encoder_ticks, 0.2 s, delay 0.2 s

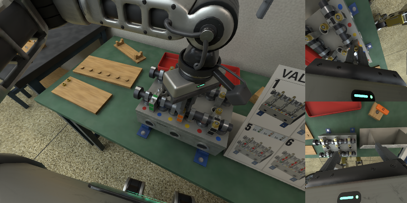R joints 129 33 -109 82 -59 98 -134, 468 -178 359, 0 0 -100, 0 -100 0, 110. L joints 96 15 -90 112 -84 89 136, 323 -9 179, 0 0 -100, -62 79 0, 12. Torso joints 386. Base. Head 14 53. Camera 111 18 471, 58 15 -80, 25 -97 0
3512,2424,806,2979,1376,3163,518,110,3138,2216,1023,3328,1088,3063,3595,12,386,0,0,2048,2213,2655

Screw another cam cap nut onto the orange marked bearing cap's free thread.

3512,2424,806,2979,1376,3163,518,110,3136,2215,1022,3329,1086,3063,3573,0,386,0,0,2048,2212,2655
